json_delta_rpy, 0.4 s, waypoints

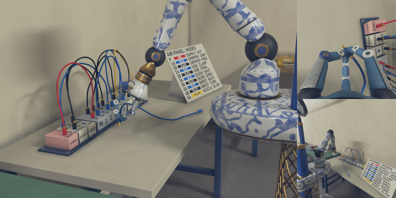R 537 172 126, 45 28 -85, 68 -73 12, 2, tips 0 -4 142, 11 2 144, -11 3 144. Base. Camera 110 1279 530, 27 -92 -27, -96 -27 -3

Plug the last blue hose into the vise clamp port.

{"arm": {"position": {"x": 67.9, "y": -41.3, "z": -0.6}, "rotation": {"roll": -21.5, "pitch": -9.7, "yaw": 13.6}, "grip": 0.05, "thumb": {"thumb_x": 0.0, "thumb_y": 11.6, "thumb_z": -7.6}, "index": {"index_x": -23.8, "index_y": -9.2, "index_z": -17.0}, "middle": {"middle_x": 23.1, "middle_y": -9.8, "middle_z": -17.0}}}
